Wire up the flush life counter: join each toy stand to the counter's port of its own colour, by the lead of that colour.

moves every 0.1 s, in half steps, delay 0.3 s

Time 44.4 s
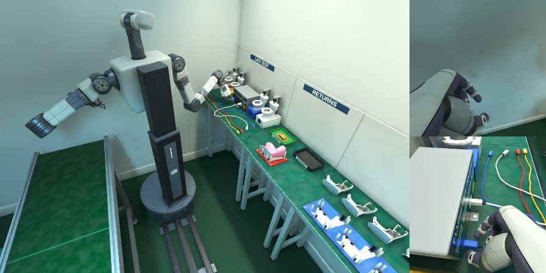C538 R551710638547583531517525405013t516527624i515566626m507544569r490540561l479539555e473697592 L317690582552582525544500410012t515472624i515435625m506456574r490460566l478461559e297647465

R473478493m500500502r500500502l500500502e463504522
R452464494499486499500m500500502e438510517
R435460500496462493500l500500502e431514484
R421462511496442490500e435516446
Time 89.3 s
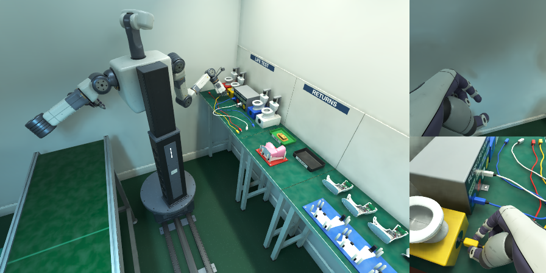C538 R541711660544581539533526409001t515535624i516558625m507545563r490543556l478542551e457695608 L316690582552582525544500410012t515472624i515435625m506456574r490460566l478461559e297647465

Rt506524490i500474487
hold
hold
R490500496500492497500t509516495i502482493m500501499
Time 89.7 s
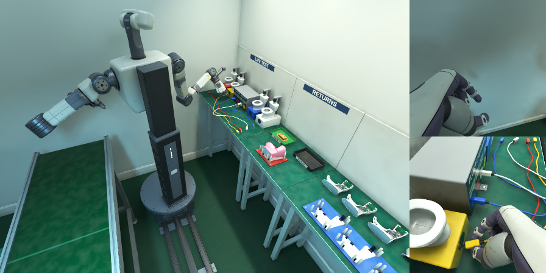C538 R542712660545581537528526408000t509538623i519557626m507545563r490543556l478542551e458694611 L317690582552582525544500410012t515472624i515435625m506456574r490460566l478461559e297647465

R480500491500486497500t508510498i500488496l500501499
R473500487500488497500
R475500489t507511497i500488495m500499500
R473502490t505513496m500499501l500500501
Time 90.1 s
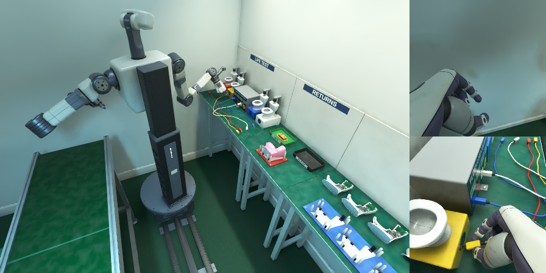C538 R542711660545581537529526408000t508537623i518557625m507545562r490543556l478542551e458694610 L317690582552582525544500410012t515472624i515435625m506456574r490460566l478461559e297647465

R477500491
R483500494t502513496
hold
hold
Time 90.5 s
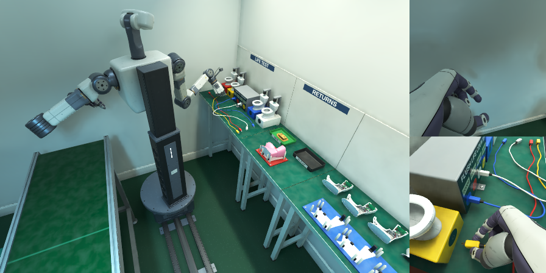C538 R537711658544580540534526410001t511535624i516557625m507545562r490543556l478542550e454696606 L317690582552582525544500410012t515472624i515435625m506456574r490460566l478461559e297647465

hold
R508498503500508503500
R514496506499518504500t502512496
R520494509497524506500
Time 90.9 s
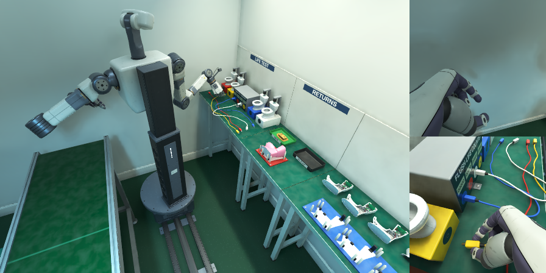C538 R535711657544580540534526410001t510535624i516557625m507545563r490543556l478542551e452696605 L317690582552582525544500410012t515472624i515435625m506456574r490460566l478461559e297647465

R518496510497526506500e512478555
R518496507497524506500e502474559
R516496507497520506500e494470559
R514498506499512504500e493476547
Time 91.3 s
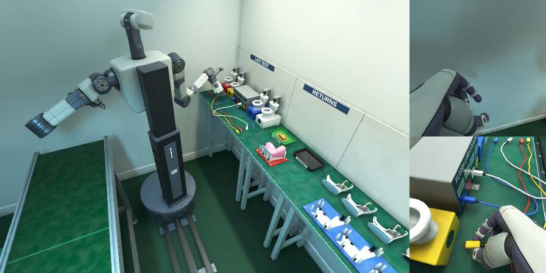C538 R537711658546582535525526407001t509535624i516557625m507545563r490543556l478542551e454694610 L317690582552582525544500410012t515472624i515435625m506456574r490460566l478461559e297647465

R511498506e496484530
R511500503e497492514
R508498503e501496507
R507500501
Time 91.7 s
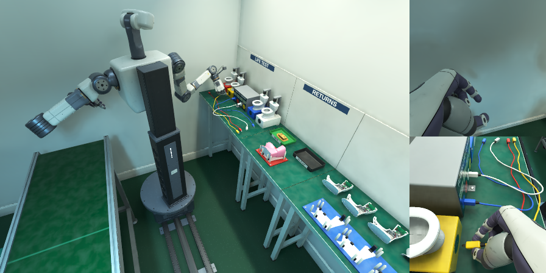C538 R540710659547584527512525404000t508536623i516557625m507545563r490543556l478542551e454689621 L317690582552582525544500410012t515472624i515435625m506456574r490460566l478461559e297646465

R506500503t502512497
R506500503500502500500
R507502504500504500500
R507502504500506500500
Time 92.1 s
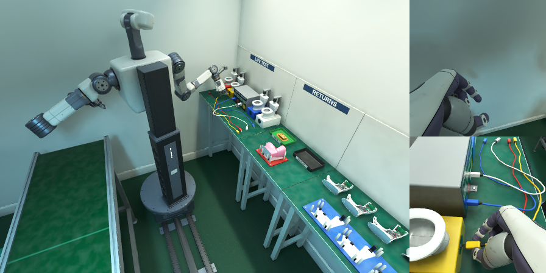C538 R542710660547584527511525404000t508536623i516557625m507545563r490543556l478542551e454688623 L317690582552582525544500410012t515472624i515435625m506456574r490460566l478461559e297647465

R507500504499506501500t511511497i502487496
Rt511514496i502485495
R506500503500502500500t511517495i503482493
Rt511519494i504478491
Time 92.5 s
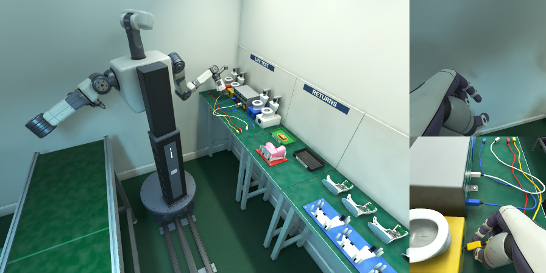C538 R543710660547584526509525404000t505537623i516557625m507545563r490543556l478542551e455687624 L317690582552582525544500410012t515472624i515435625m506456574r490460566l478461559e297647465

Rt511522492i505476489
Rt511524491i505474488
R500502500501498499500t511525490i505473487
R489502494501494499500
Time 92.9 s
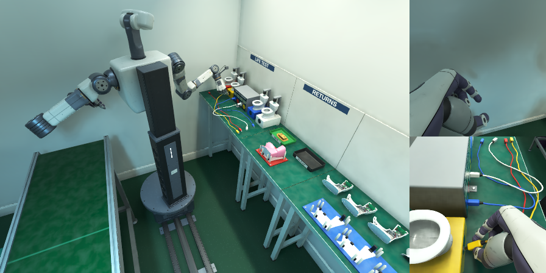C538 R543710661547585525507524403000t506537623i516557626m507545562r490543556l478542551e456687625 L316690582552582525544500410012t515472624i515435625m506456574r490460566l478461559e297647465

R480502491501492499500
R473500490t512523491i504476489
R473500490t511515496i502484494
R473500490t510512497i501487495
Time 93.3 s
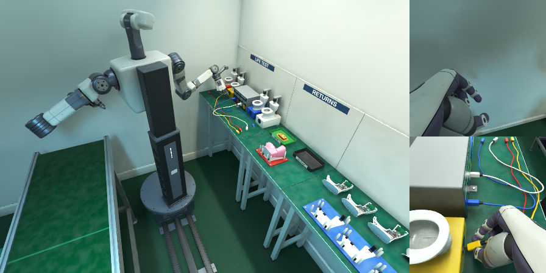C538 R543710660547584526509525404000t506537623i517556625m507545563r490543556l478542551e455687624 L317690582552582525544500410012t515472624i515435625m506456574r490460566l478461559e297647465

R480500491
R490500496t508514496
hold
hold
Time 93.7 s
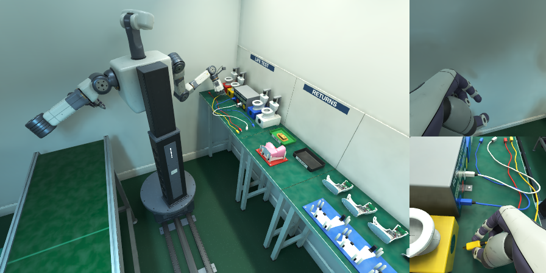C538 R538710658547584527511525404000t508536624i516557626m507545563r490543556l478542551e450689621 L317690582552582525544500410012t515472624i515435625m506456574r490460566l478461559e297647465

R507502504499506501500
R514502506499512501500e510484527
R520500509497516503500e510476538
R518500507497516503500e510474538
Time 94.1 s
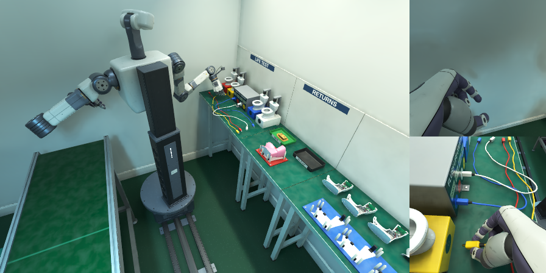C538 R536710658547584527511525404001t511535624i516557626m507545563r490543556l478542551e449689621 L317690582552582525544500410012t515472624i515435625m506456574r490460566l478461559e297647465

R516500507e510482527
R513500504
R510500504
R508500503
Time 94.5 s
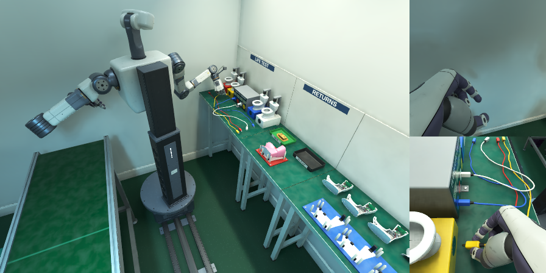C538 R539711659548585522502524403001t511535624i516557626m507545563r490543556l478542551e451686627 L317690582552582525544500410012t515472624i515435625m506456574r490460566l478461559e297647465

R506500503
R506500503
R506500503500502500500
R508500503
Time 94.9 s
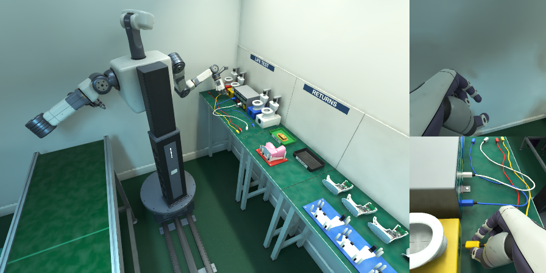C538 R542711660548585521500523403001t511535624i516557626m507545563r490543556l478542551e453684629 L317690582552582525544500410012t515472624i515435625m506456574r490460566l478461559e297647465

R508500503500504500500
R510500504500504500500t506516495i503484494
R507500504500504500500t506519494i503481493
Rt506521492i504479491
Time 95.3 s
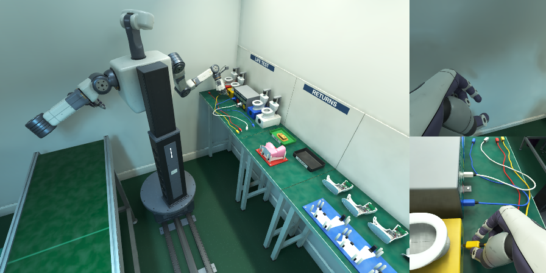C538 R543711660548585520499523403001t511535624i516557626m507545563r490543556l478542551e454684630 L317690582552582525544500410012t515472624i515435625m506456574r490460566l478461559e297647465

Rt506519494i504481493
Rt505514496i503485495
Rt505517495i502482493
Rt506519493i500480491
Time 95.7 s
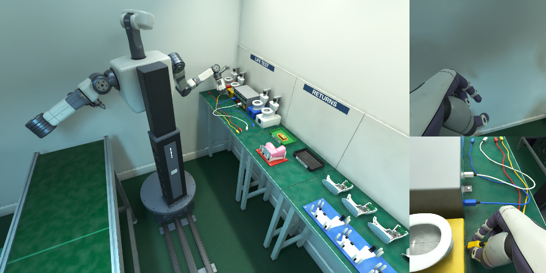C538 R544711661548586519497523403001t511536624i516557626m507545563r490543556l478542551e455683631 L317690582552582525544500410012t515472624i515435625m506456574r490460566l478461559e297647465

Rt506517495i502482493
Rt505515496i502485495
Ri502485494
Rt506518494i501481493
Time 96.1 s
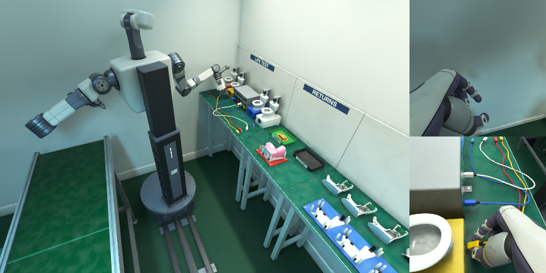C538 R544711661548585519497523403000t511535624i516557626m507545563r490543556l478542551e455683631 L317690582552582525544500410012t515472624i515435625m506456574r490460566l478461559e297647465

Rt505515495i502484494
hold
R496500499
R486500494500496500500
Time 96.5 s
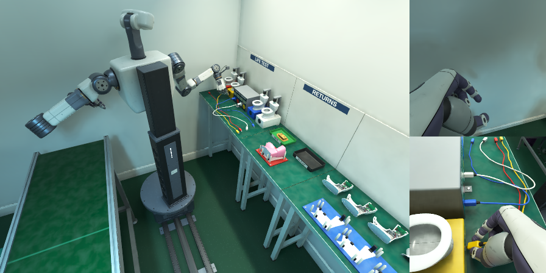C538 R544711661548585519497523403001t511535625i516557626m507545563r490543556l478542551e455683631 L317690582552582525544500410012t515472624i515435625m506456574r490460566l478461559e297647465

R476500490501494499500
R472502488
R473500490
R476500490e473502496
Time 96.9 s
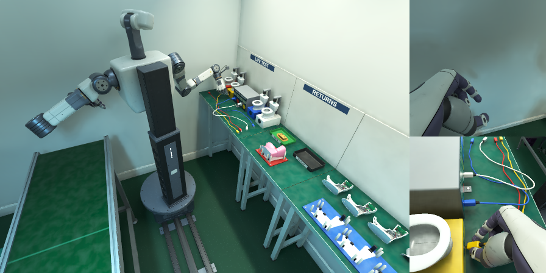C538 R543711660548585519498523403001t512534625i516556626m507545563r490543556l478542551e454683630 L317690582552582525544500410012t515472624i515435625m506456574r490460566l478461559e297647465

R480500491t505519494i503482493e475498500
Rt505522493i504480492
R496500499t505524491i504477490
Rt506526490i503474488
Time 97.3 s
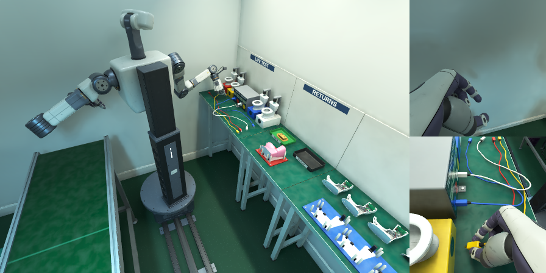C538 R538711658548585521500524403001t512534625i516556626m507545563r490543556l478542551e449685628 L317690582552582525544500410012t515472624i515435625m506456574r490460566l478461559e297647465

Rt506528488i499473486
Rt508529488i503471486
R500500500500498500500
R496498499499492499500
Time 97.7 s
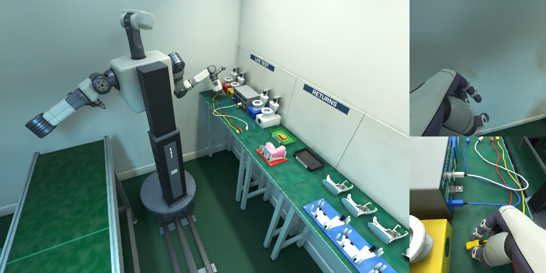C538 R536711658548585521500524403000t510536624i519556626m507545563r490543556l478542551e447685628 L317690582552582525544500410012t515472624i515435625m506456574r490460566l478461559e297647465

R489496497497484497500
R482494498499474496500
R477492500497466494500
R476492501496462493500
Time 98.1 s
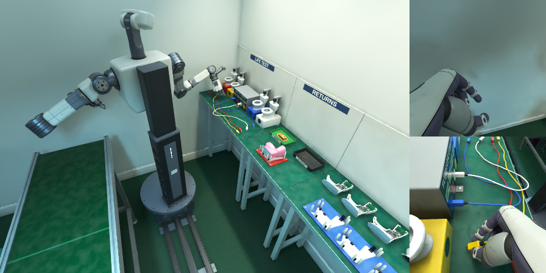C538 R536711658548585521502524403000t509536624i516556626m507545563r490543556l478542551e446685627 L317690582552582525544500410012t515472624i515435625m506456574r490460566l478461559e297647465

R476492507496460493500t508524492i504477490
R477494511499460493500t507516495i502484494
R477496514499460493500
R480498514497460491500t507516495
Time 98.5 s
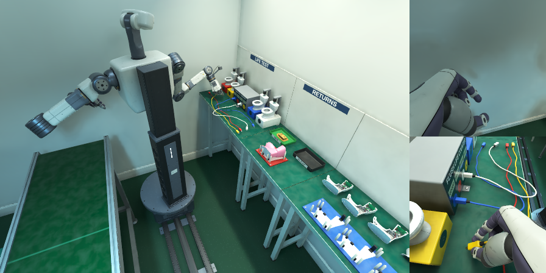C538 R532709658546584529522521405000t509536624i516556626m507545563r490543556l478542551e441689620 L317690582552582525544500410012t515472624i515435625m506456574r490460566l478461559e297647465

R480498517496460493500
R483500517496460493500
R483502520497460494500e503518452
R484504518499460493500e519522442
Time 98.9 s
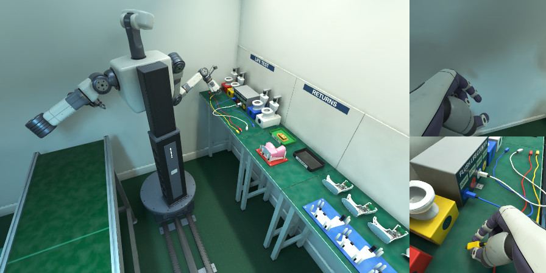C538 R527708661541582540548518414001t510535625i516556626m507545563r490543556l478542551e437693611 L317690582552582525544500410012t515472624i515435625m506456574r490460566l478461559e297647465

R487504518499460493500e536524434
R490506515497460491500e547522428
R490508515496460493500e554518430
R491510514497462494500e549512435
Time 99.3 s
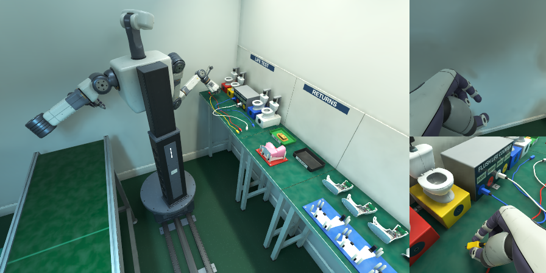C538 R524708665533582548570514429001t511534625i516556626m507545563r490543556l478542551e438696602 L317690582552582525544500410012t515472624i515435625m506456574r490460566l478461559e297647465

R493510513497460494500e553508437
R494512511499460493500e558504434
R497512508499460493500t505520494i503482493e558502437
R499512507497460494500t505519495i503483494e548498444
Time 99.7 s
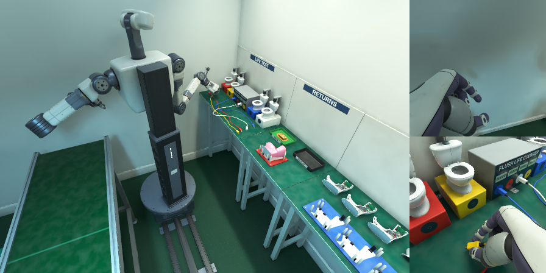C538 R521710668523581553586508450001t511534625i516556626m507545563r490543556l478542551e447700589 L317690582552582525544500410012t515472624i515435625m506456574r490460566l478461559e297647465

R499514507497460494500t506521493i504480492e543494449
R500516506497468494500t505518494i503483493
R500518503499476496500t505516495i503484494
R499518501
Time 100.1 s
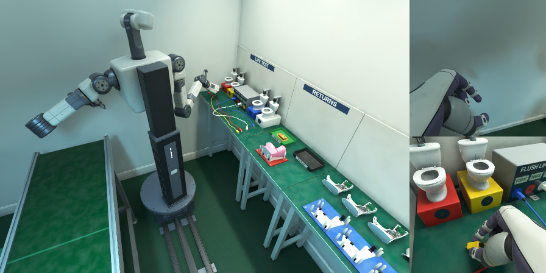C538 R520712670512582557597503474001t511535625i516556626m507545563r490543556l478542551e457700577 L317690582552582525544500410012t515472624i515435625m506456574r490460566l478461559e297647465

R499518501t505517495
Rt504518494i502483493
R499512501t504520493i502480492
Rt504523492i503476490
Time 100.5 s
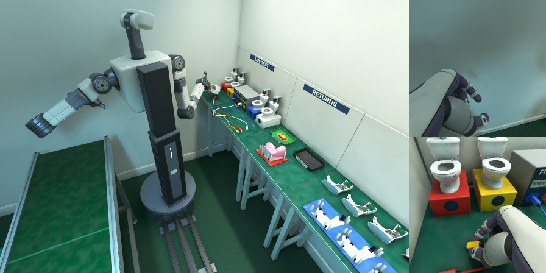C538 R520715671505582557600500492001t512535625i517556626m507545563r490543556l478542551e462699571 L317690582552582525544500410012t515472624i515435625m506456574r490460566l478461559e297647465

Rt505524491i505473489
Rt505527489i506470486
Rt505528488i505468484
Ri505469485
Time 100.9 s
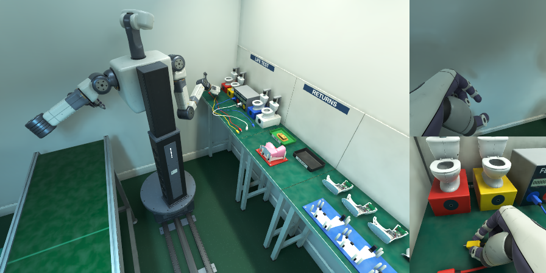C538 R520716671505582557600500492000t512536625i516557627m507545563r490543556l478542551e462699570 L317690582552582525544500410012t515472624i515435625m506456574r490460566l478461559e297647465

hold
R501502501500500500500
hold
hold
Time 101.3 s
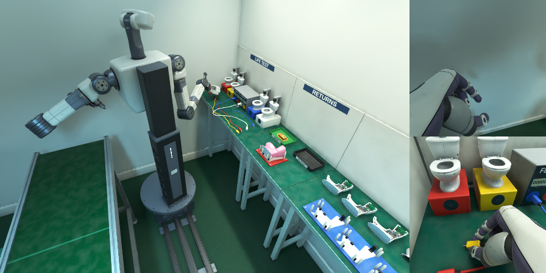C538 R520716671505582558600500492000t512536625i516557627m507545563r490543556l478542551e462699570 L317690582552582525544500410012t515472624i515435625m506456574r490460566l478461559e297647465

hold
hold
R500500500500500500500
hold
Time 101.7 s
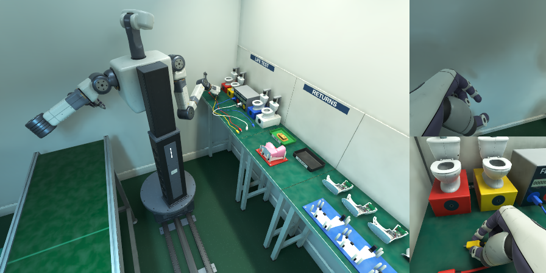C538 R520715671505581558600500492000t512536625i517557627m507545563r490543556l478542551e462699570 L317690582552582525544500410012t515472624i515435625m506456574r490460566l478461559e297647465

hold
hold
R500502500t505525491i504473488
R500506500t502511497i501488496
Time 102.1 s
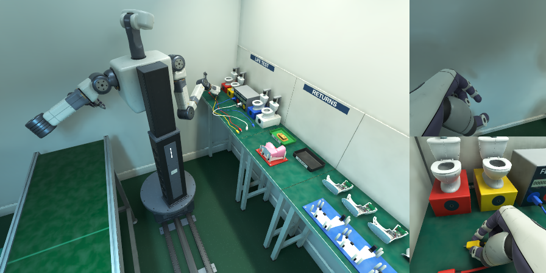C538 R520715671505581558600500492000t512536625i517557627m507545563r490543556l478542551e462699570 L317690582552582525544500410012t515472624i515435625m506456574r490460566l478461559e297647465

R499510501497500500500t500499500i500501500
R499512501t500498500i500503500
R499508504499500501500t500496500i500504500
Rt502490499i499510498m500499504r500498503l501498502
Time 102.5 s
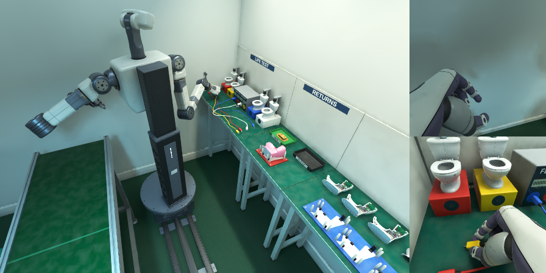C538 R520715671505581558600500492000t511536625i516557627m507545563r490543556l478542551e462699570 L317690582552582525544500410012t515472624i515435625m506456574r490460566l478461559e297647465

Rt503489499r500499503l500499502
Rt504491499i499504499m500499508r500498506l500499504
Rt502499500r500499504l500499503
Rt501503500i500498500m500500506l501498505
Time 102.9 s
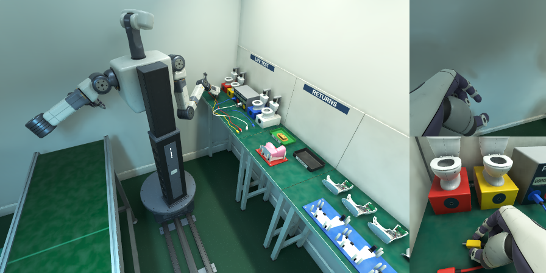C538 R520717671504582557600500492007t512531625i516563626m507544564r490543556l478542551e462699570 L317690582552582525544500410012t515472624i515435625m506456574r490460566l478461559e297647465

R500498497i500498500m500500502r500500502l501499504
R499492490t500503500m500500502r500500502l501499503
R499482482r500500502
R497472475r500500502e516494476
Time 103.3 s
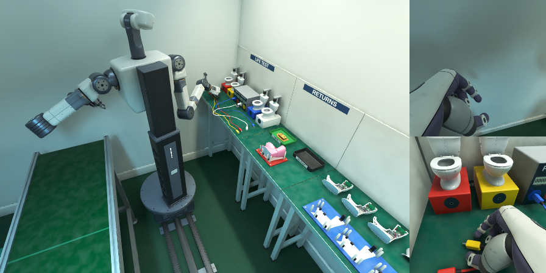C538 R520717671504582557600500492015t515525624i515567625m507543572r490541562l478540556e462699570 L317690582552582525544500410012t515472624i515435625m506456574r490460566l478461559e297647465

R497468472m499500501l500500501e533490468
R497474475e531490469
R497482483r500499501e519494482
R497490491
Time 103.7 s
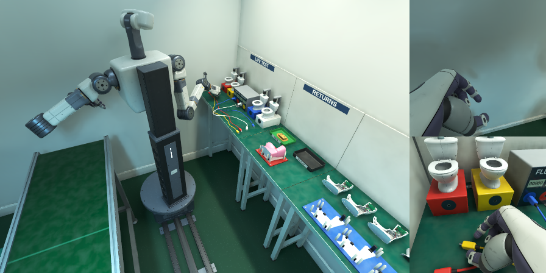C538 R519714668504582557600500492012t516528624i515566625m507543573r490541564l479539559e463699568 L317690582552582525544500410012t515472624i515435625m506456574r490460566l478461559e297647465

hold
hold
hold
R506502514500494500500
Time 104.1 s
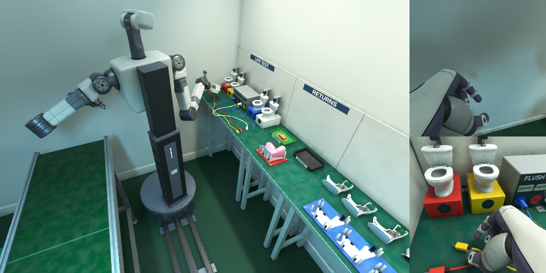C538 R519710664504582557600500492012t515528624i515566625m506543574r490540566l478539560e467697563 L317690582552582525544500410012t515472624i515435625m506456574r490460566l478461559e297647465

R508506528500488500500
R510520530499484499500
R507534521499484499500
R503536511500488500500
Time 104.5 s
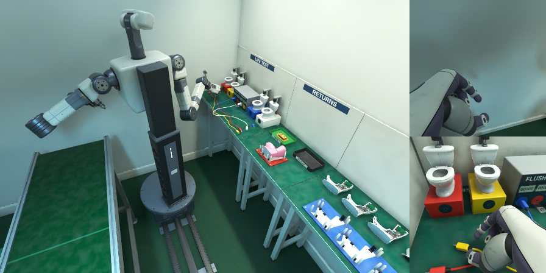C538 R519710666503582557600500494011t515528624i515566625m506543574r490540566l478539560e467697564 L317690582552582525544500410012t515472624i515435625m506456574r490460566l478461559e297647465

R501528504
R500520500
R500512500
R500506500
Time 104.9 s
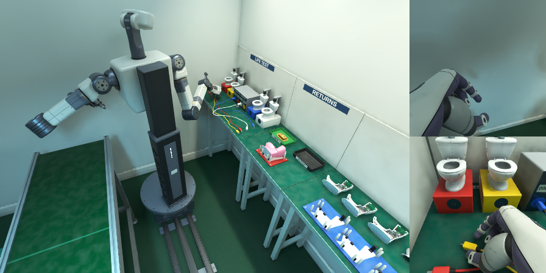C538 R520716670498582557600500503011t515528624i515566625m506543574r490540566l478539560e471697564 L317690582552582525544500410012t515472624i515435625m506456574r490460566l478461559e297647465

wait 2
R500502500t499504500i500495500
hold
Ri500494500
Rt499504500i500494500
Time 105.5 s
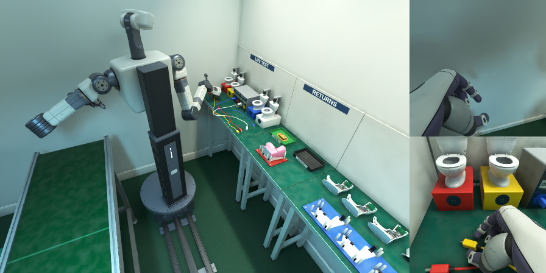C538 R520717670498582557600500504011t516528624i516566625m506543574r490540566l478539560e470697564 L317690582552582525544500410012t515472624i515435625m506456574r490460566l478461559e297647465

Rt499504500i500494500
Rt499504500i500494500
Rt499501499i500496499
Rt500511497i502488496m500500499r500500499l501500499
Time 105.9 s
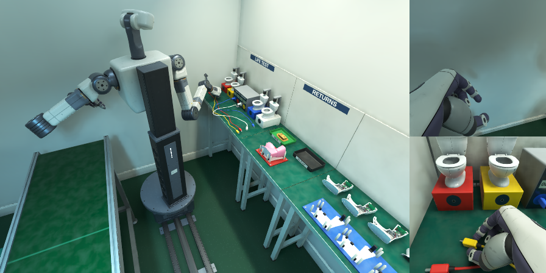C538 R520717669498582557600500504005t516531624i516560626m506543574r490540566l478539560e470697564 L317690582552582525544500410012t515472624i515435625m506456574r490460566l478461559e297647465

Rt501521493i504479491m501500497r500500497l501500497
Rt502528489i505475487
Rm500500497r500500497l501500497
Rt502528488i505474487m500500497r500500497l501501497
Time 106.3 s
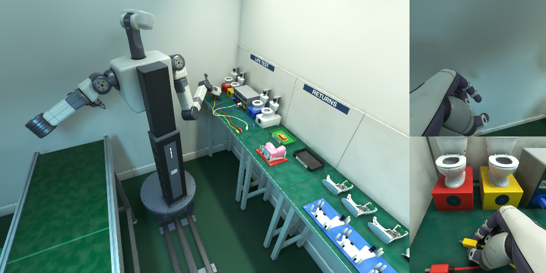C538 R520717670498582557600500504002t516532624i516556626m506543574r490540566l479539560e470697564 L317690582552582525544500410012t515472624i515435625m506456574r490460566l478461559e297647465

R501494501t502527489i505474488m500500497r500500497
R501478499m500500497r500500497l500500498
R503464497501508501500t502524491i504476489m500500497r500500497l500500498
R501460493503522503500t502516495i503484494m500500497l500500498e487506524
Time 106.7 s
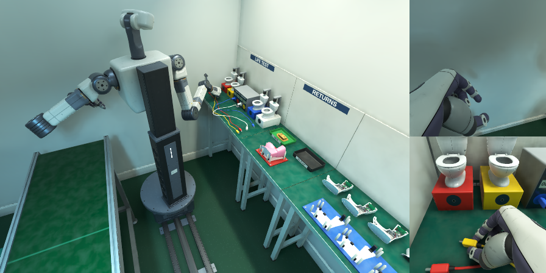C538 R520718670498582557600500504001t516534624i516555625m506543570r490540562l479539556e470697564 L317690582552582525544500410012t515472624i515435625m506456574r490460566l478461559e297647465

R501462490504536507500t502513496i502487495m500500497r500501498l500501498
R503466486506548509500m500500497
R507472482507556510500t503513496m500501498l500501499
R510478479507558510500t503516495i502484494r499501499l500501499
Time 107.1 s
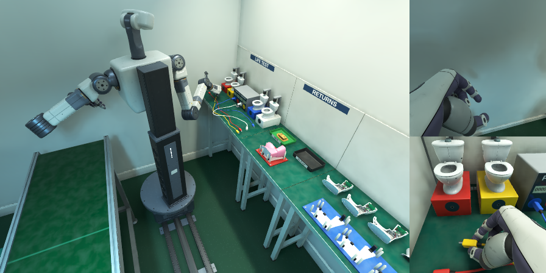C538 R521712669500582558600501498001t515534624i517556626m506543566r491540558l479540553e470697566 L317690582552582525544500410012t515472624i515435625m506456574r490460566l478461559e297647465

R513484476507558510500t503519494i502482493m500501499e459506561
R516490473507558510500t503521492i503479491r499502499e467502558
R519496473507558510500t504523491i505476489l500501500e471498559
R521502473508558511500t504521492i504478490e474496562
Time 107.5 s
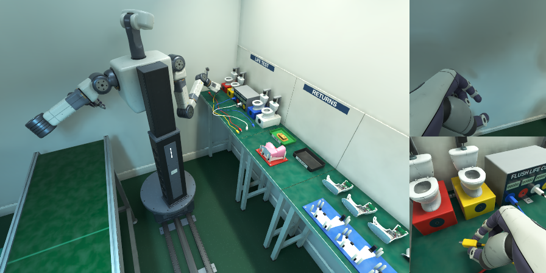C538 R522706665515580558593508464001t515534624i516556626m507544563r490541557l479541551e460700576 L317690582552582525544500410012t515472624i515435625m506456574r490460566l478461559e297647465

R521508476507558513500t503518494i501480492e478492563
R524512479506558511500t503516495i503484494r500501499e485490565
R523514486506554509500t502514496i502486495e492488564
R521516493504546507500t502512496i502486495
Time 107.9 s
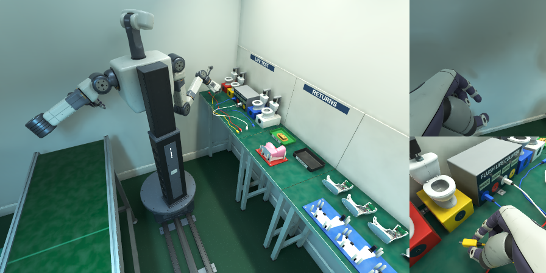C538 R526705660531578553572517433001t515534624i516556626m507545563r490542556l478542551e454700588 L317690582552582525544500410012t515472624i515435625m506456574r490460566l478461559e297647465

R520518497503532506500t502513496
R520518500501516504500
R517516500
R510510501
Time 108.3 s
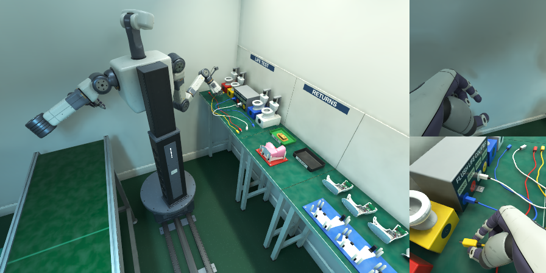C538 R531708657544579543542524413002t516534624i516557626m507545563r490543556l478542551e452698599 L317690582552582525544500410012t515472624i515435625m506456574r490460566l478461559e297647465

hold
hold
hold
R508498506501508499500
